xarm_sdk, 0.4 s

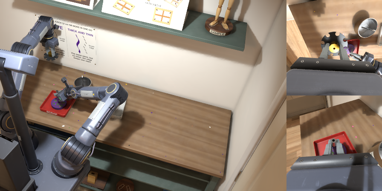R 449 195 99, 12 81 -57, 99 -15 0, 12. L 597 323 263, 0 0 -100, -8 -100 -1, 31. Base. Camera -615 -737 1520, 66 23 -72, 41 -91 8
right.set_servo_cartesian([449.4, 195.4, 99.3, -179.7, -55.2, 81.1])
right.set_gripper_position(93)
left.set_servo_cartesian([596.8, 322.9, 263.0, -179.7, -0.2, -4.4])
left.set_gripper_position(238)
base.move(0.0, 0.0, 0.0)

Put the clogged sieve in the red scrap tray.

right.set_servo_cartesian([449.8, 195.5, 97.0, -179.8, -55.1, 81.2])
right.set_gripper_position(278)
left.set_servo_cartesian([596.7, 323.0, 263.3, -179.7, -0.2, -4.4])
left.set_gripper_position(3)
